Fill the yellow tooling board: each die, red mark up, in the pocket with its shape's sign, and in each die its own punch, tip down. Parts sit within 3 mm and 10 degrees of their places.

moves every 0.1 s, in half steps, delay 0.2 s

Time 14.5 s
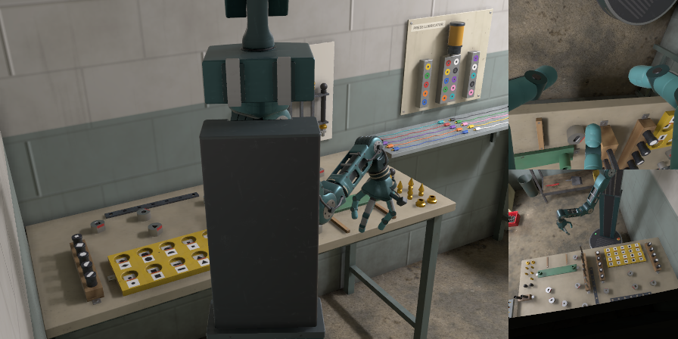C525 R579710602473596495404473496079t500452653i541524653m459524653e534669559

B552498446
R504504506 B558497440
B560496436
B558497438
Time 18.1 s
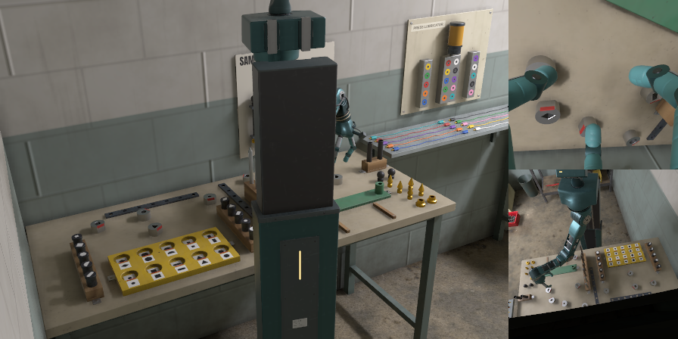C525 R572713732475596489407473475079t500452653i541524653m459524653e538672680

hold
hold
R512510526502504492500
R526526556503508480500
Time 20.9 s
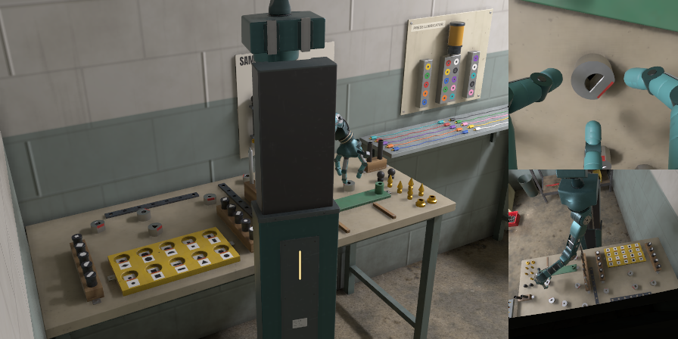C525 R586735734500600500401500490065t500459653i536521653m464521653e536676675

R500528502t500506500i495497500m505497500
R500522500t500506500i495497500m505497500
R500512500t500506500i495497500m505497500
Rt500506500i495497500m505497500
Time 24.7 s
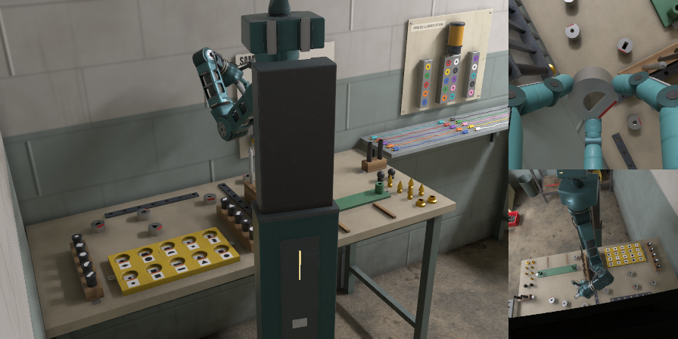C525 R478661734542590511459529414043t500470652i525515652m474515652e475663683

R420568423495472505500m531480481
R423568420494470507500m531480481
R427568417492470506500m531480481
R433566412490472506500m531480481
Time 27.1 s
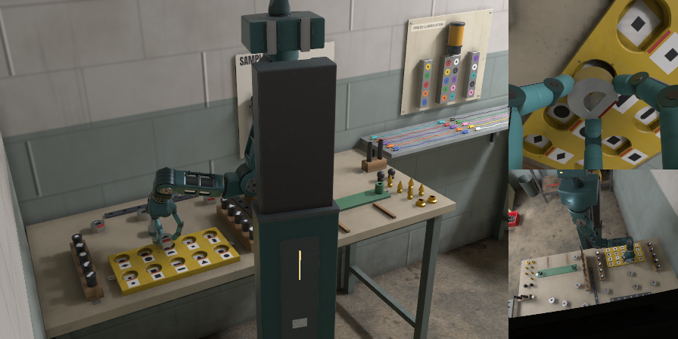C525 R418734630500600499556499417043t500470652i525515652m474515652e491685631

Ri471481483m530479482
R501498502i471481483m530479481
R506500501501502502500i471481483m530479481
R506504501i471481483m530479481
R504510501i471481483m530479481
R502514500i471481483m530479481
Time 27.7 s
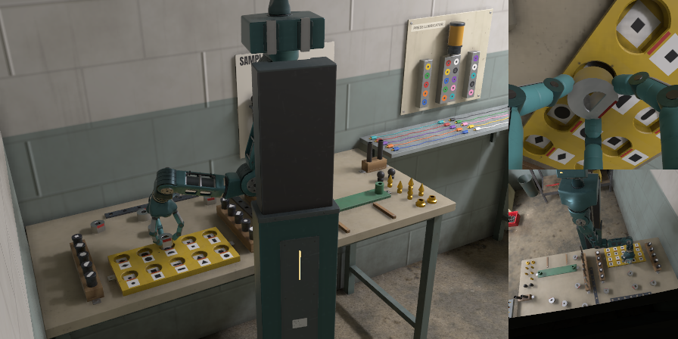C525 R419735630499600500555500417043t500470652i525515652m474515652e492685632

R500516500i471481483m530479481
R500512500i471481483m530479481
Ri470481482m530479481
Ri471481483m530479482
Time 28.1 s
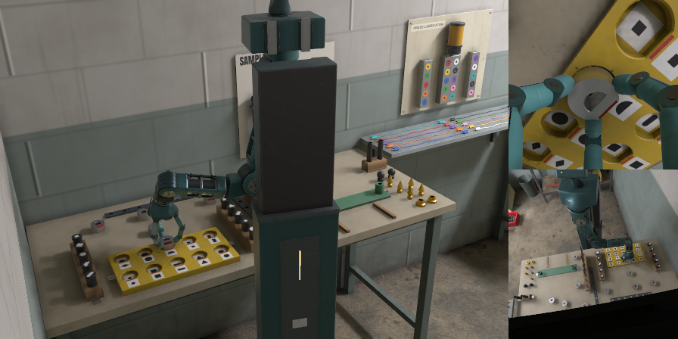C525 R419739630499600500555501417043t500470652i526515652m474515652e493686632

Ri471481483m530479481
Ri471481483m530479481
R500500500t500514495i484490493m516488493
R500504500t500501500i499500500m501500500
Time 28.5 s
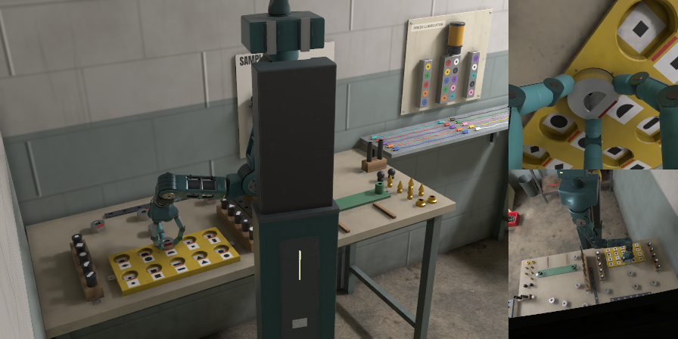C525 R419739630499600500555500417043t500470652i526515652m474515652e493686632

R500504500t500499500i501500500m499500500
Rt500499500i501501500m499501500
Rt500498500i501501500m499501500
Rt500498500i502501500m498501500
R500492500t500491500i508504500m493504500
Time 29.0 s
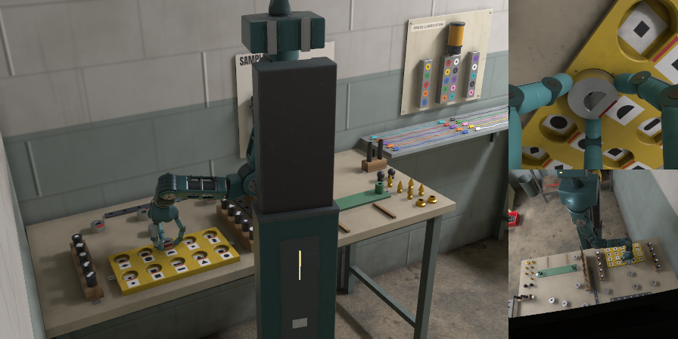C525 R419739630499600500555501417049t500467653i528516653m471516653e493686632

R500474500t500487500i512507500m489506500
R500460510500502500500t500488500i511507500m489506500
R501458529500504498500
R504464559499508496500
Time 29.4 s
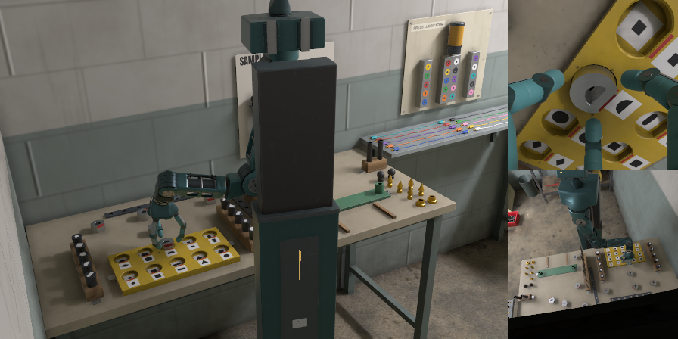C525 R419733632499600500554501416074t500454653i539523653m461522653e493685632

R509476591499514496500
R518488613499516494500
R524494623499518494500
R526496623501518494500
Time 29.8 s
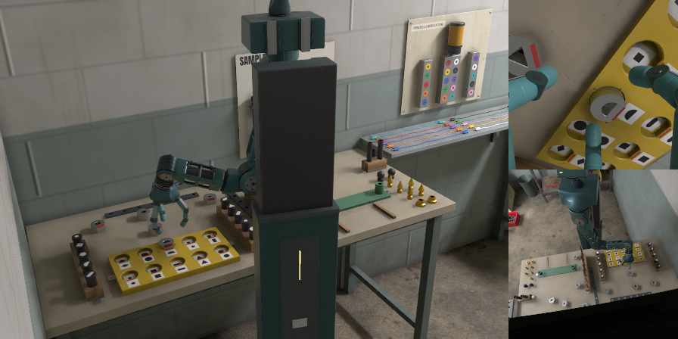C525 R421729649503600499547498412078t500453653i541524653m459524653e492686636

R528496622501516494500
R531496620501516496500
R535496619501516496500
R540496618501514496500
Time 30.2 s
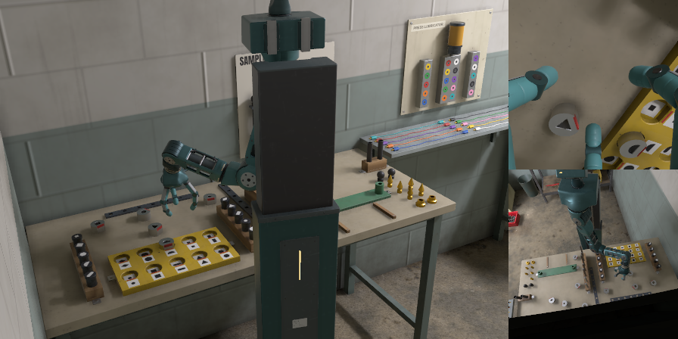C525 R429728679507600498533495406078t500453653i541524653m459524653e492685643

R544496615502514499500
R554500610503514503500
R563508599502512507500
R562516577504510509500
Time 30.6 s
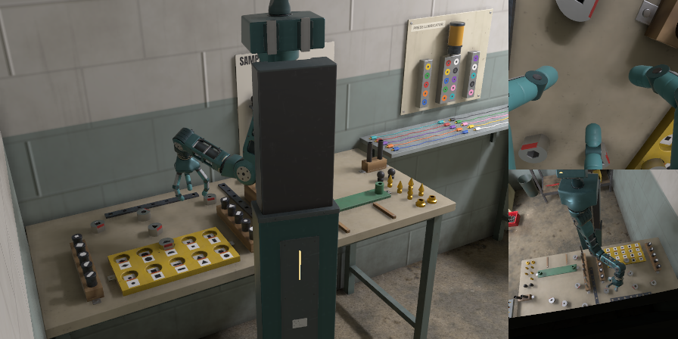C525 R438727701507600497524496403078t500453653i541524653m459524653e492684651

R552524549506508510500
R533522526504504507500
R514512510
R502502500502500500500
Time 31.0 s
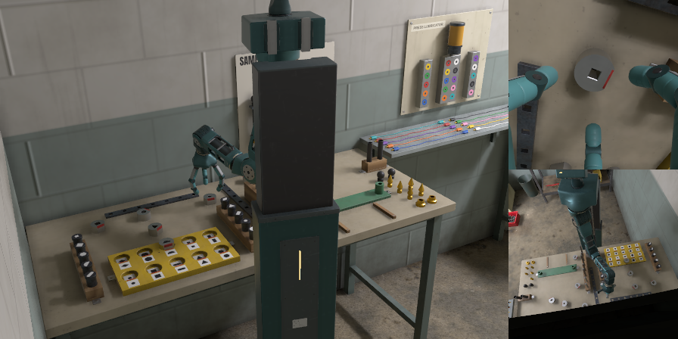C525 R449732714500600499519499402078t500453653i541524653m459524653e498685652

hold
R498500500
R500506500t500505500i496497500m504497500
R500514498
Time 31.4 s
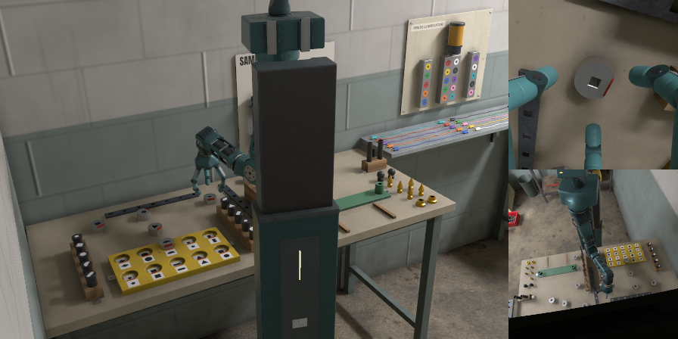C525 R449732714500600500519500402078t500453653i541524653m459524653e498686651

R501524496t500505500i496497500m504497500
R501532496t500506500i495497500m505497500
R500532500t500506500i495497500m505497500
R500526500t500506500i495497500m505497500
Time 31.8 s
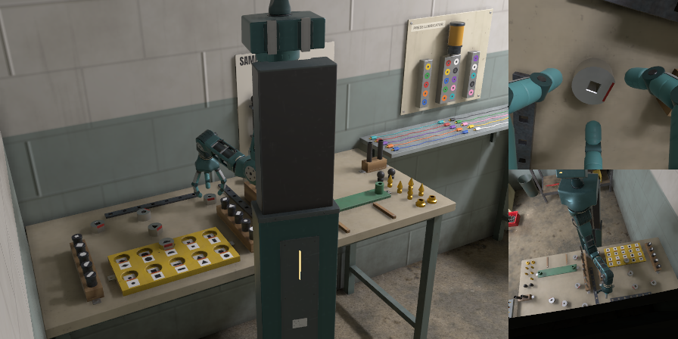C525 R449737713500600500519500402067t500459653i537521653m464521653e499686651

R500516500t500506500i495497500m505497500
Rt500506500i495497500m505497500
Rt500506500i495497500m505497500
Rt500506500i495497500m505497500
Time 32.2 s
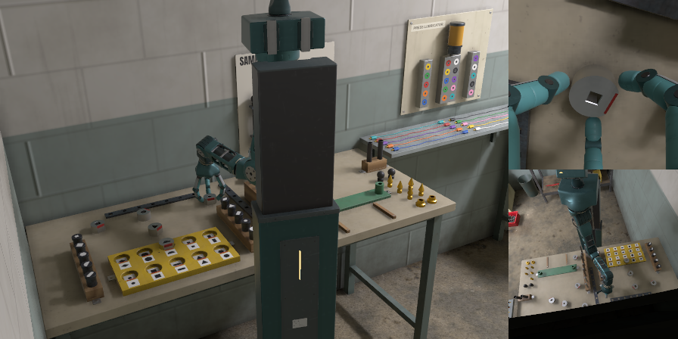C525 R449741714500600500519500402050t500468653i530517653m471517653e499686650

Rt500501500i495497500m505497500
Rt500502499i498499499m502499499
R500502498t500512495i486492494m513492494
Rt500522491i475485487m525486487
Rt500528487i467481481m532481481
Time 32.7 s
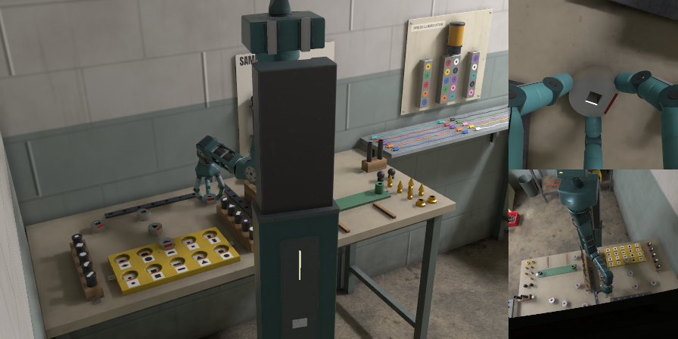C525 R449741713500600500519500402047t500469653i528516653m473516653e499686650

R500496500m531482482
R500492500
R496484499500500498500
R487472495499500496500
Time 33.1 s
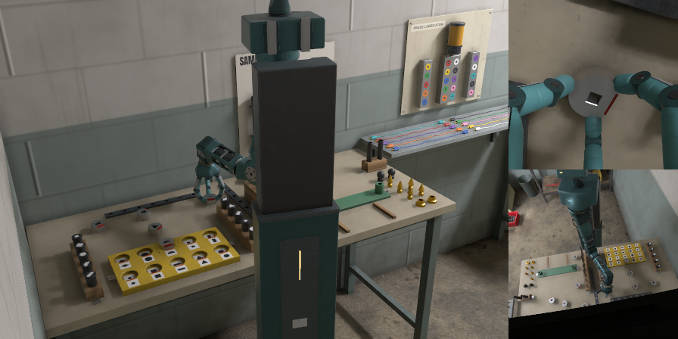C525 R449740713500600500519500402043t500470652i527515652m475515652e499686650

R470464480498498493500
R451460455497498487500
R445466429497498487500
R451476406498498491500
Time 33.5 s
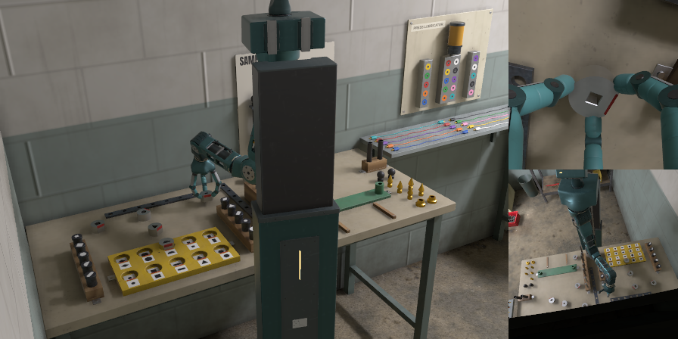C525 R443734708506600498519497402043t500470652i527515652m475515652e494685652

R463486388499498496500
R475490383500496498500
R483492383500496500500
R487492384499496504500
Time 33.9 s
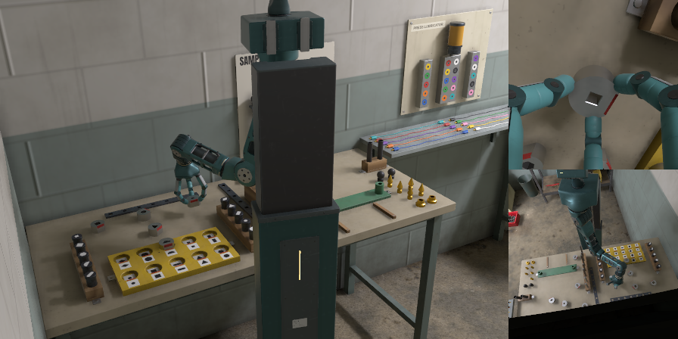C525 R434731682511599499522496403043t500470652i527515652m475515652e492685645

R491494383499494504500
R493494383499494504500
R501498385499494504500
R512502392500492508500
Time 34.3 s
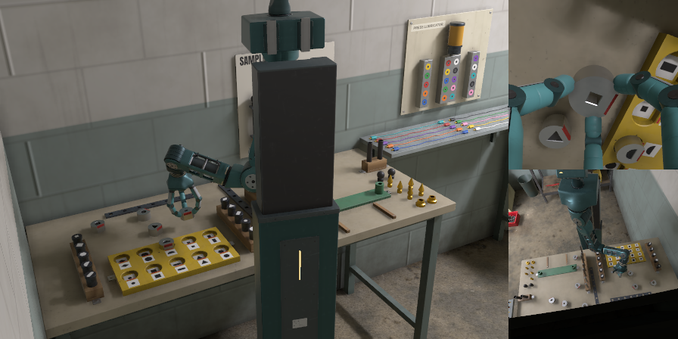C525 R432730657507600500526498403043t500470652i527515652m475515652e496686638

R519510410500492510500
R523520438498492510500
R518520467498494508500
R507508487
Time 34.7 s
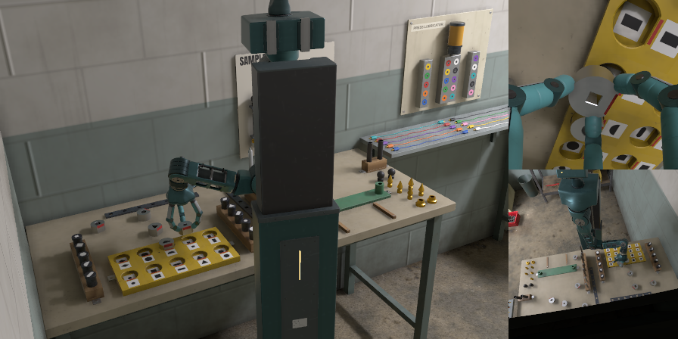C525 R435732640501600500531500405043t500470652i527515652m475515652e503688635

R500500498
R498498501498500500500i469481482m530482482
Ri469481482m530482482
Ri469480482m530482482
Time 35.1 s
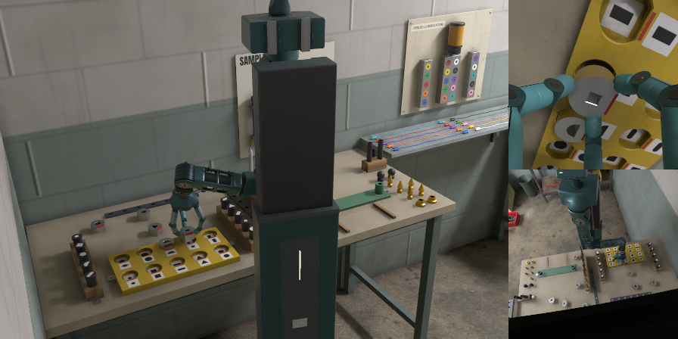C525 R436734639500600500532500405043t500470652i527515652m475515652e505688635

R502500499i469480482m530482482
R500504498i469480482m530482482
R500508498i469480482m530482482
R500510500i469480482m530482482
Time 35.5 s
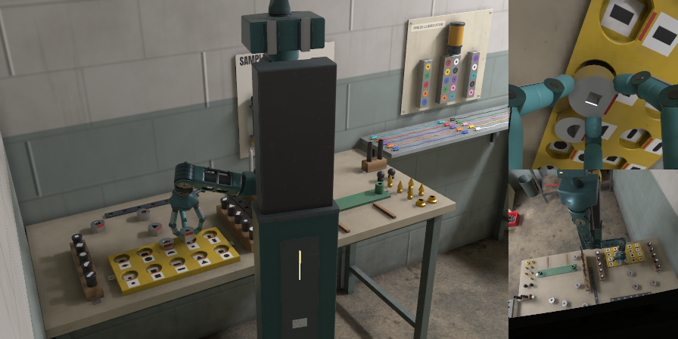C525 R436734638500600499532500405043t500470652i527515652m475515652e505688635

R502514500i469480482m530482482
R500516500i469480482m530482482
R500512500i469480482
Ri469480482
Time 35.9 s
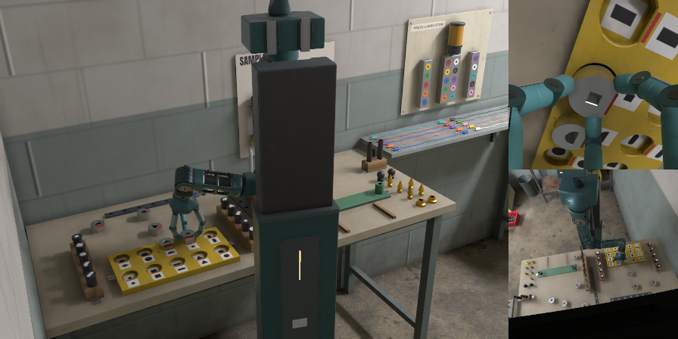C525 R436737639500600500532500405043t500471652i527516652m475514651e505688635

Ri469480482
Ri469480482
Ri469480482
R498500500t500514495i483489493m516490493
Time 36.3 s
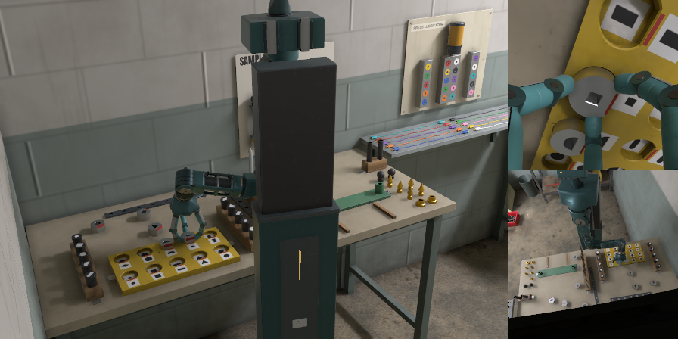C525 R436738639500600499532499405043t500471652i527516652m475514652e506688635

R498504500t500501500i499500500m501500500
R498504500t500499500i501500500m499500500
Rt500499500i501501500m499501500
Rt500498500i501500500m499501500
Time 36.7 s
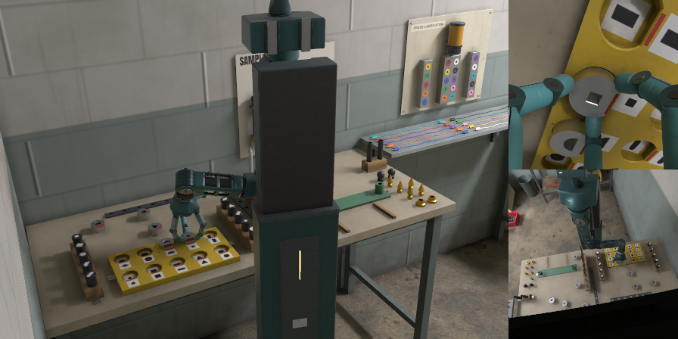C525 R436739638500600499532500405047t500469652i529517653m473515652e506688635

Rt500498500i501501500m498501500
R500492500t500491500i506504500m493504500
R502474500t500487500i513507499m488507500
R496458507501506502500t500487500m488507500
R487452520504516507500i507504500
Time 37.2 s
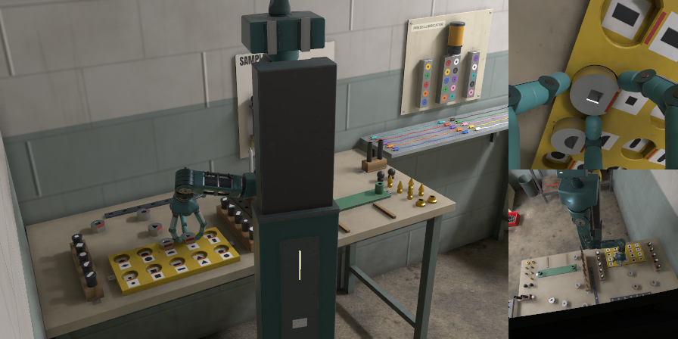C525 R436735639499600500532500405067t500458653i538522652m465520652e505688635

R477440536508530516500i502501500
R470426555514546526500
R471418571516556535500
R476418576517558539500
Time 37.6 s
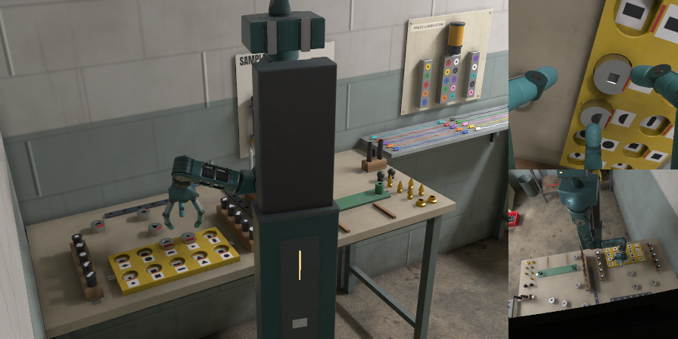C525 R430721648485598509504510401079t500452653i542524652m459523652e501687635

R483420578518556543500
R491422580518556545500
R499424582519556548500
R503426581521554548500
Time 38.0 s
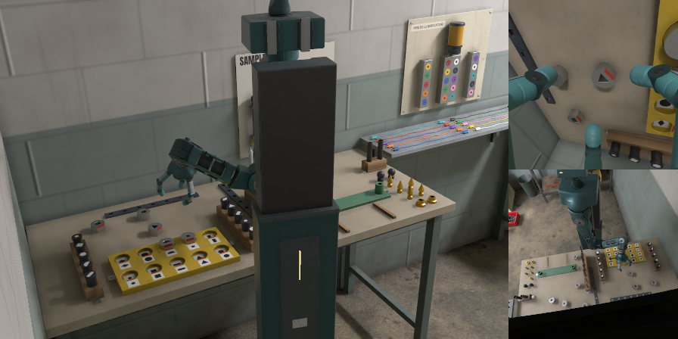C525 R426703667462586533457515411079t500452653i542524652m459523652e498687636

R510426580521550548500
R516424580521550550500
R523424577522550553500
R529424577524548553500
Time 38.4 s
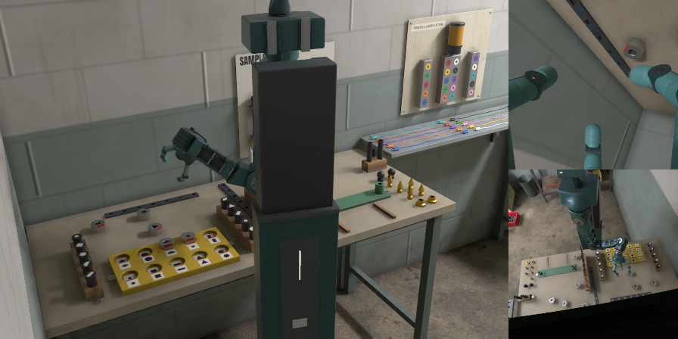C525 R429685685452562562423504436079t500452653i542524652m459524652e498687637

R535424576524548553500
R542426574526548554500
R547426571526546554500
R550424567528544554500
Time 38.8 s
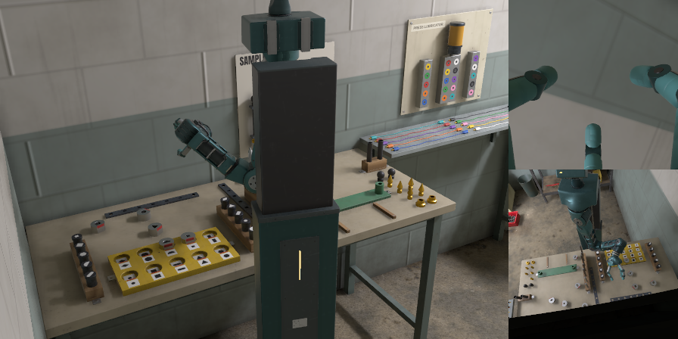C525 R436670700458533585409481463079t500452653i542524652m459524652e496686639

R552424566529544552500
R555426563531544553500
R559428562530544555500
R562428558532542555500
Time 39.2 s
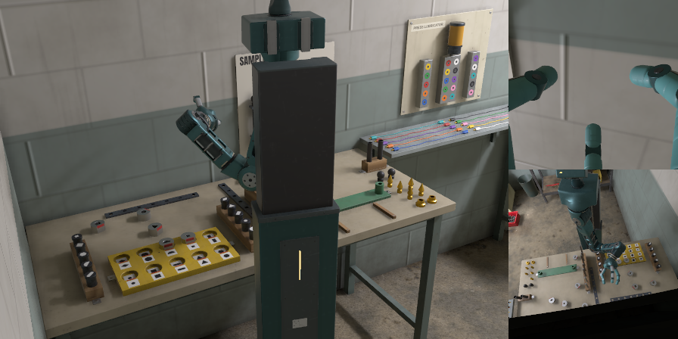C525 R450650717486497599417446487079t500452653i542524652m459524652e492685643

R565426557534542554500
R565428555534540554500
R566430551535540552500
R565432546533538549500
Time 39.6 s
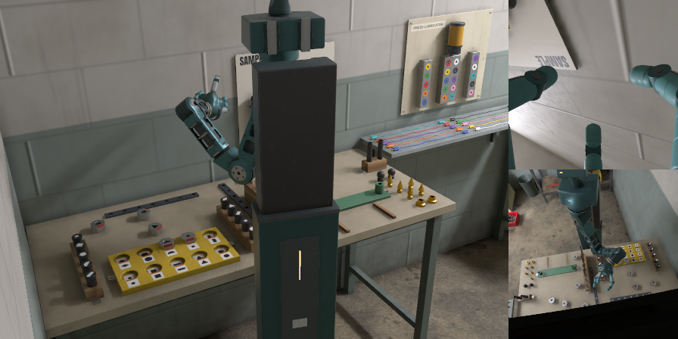C525 R465634729524474594442419492079t500452653i542524652m459524652e484682651

R558440541531532544500
R546454530525524535500
R529472517515514522500
R513488505506506510500
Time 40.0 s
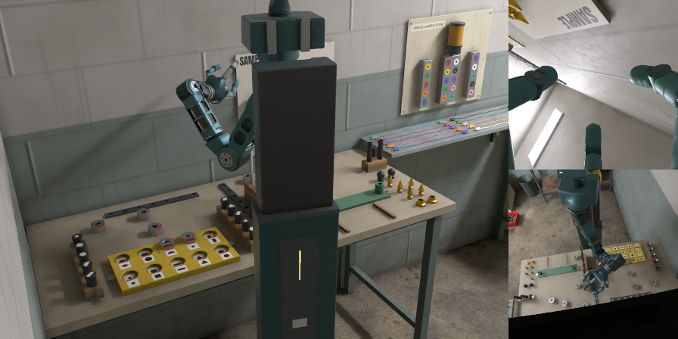C525 R477623736550467580464408485079t500452653i542524652m459524652e476675663

R502498499
hold
hold
R498504500
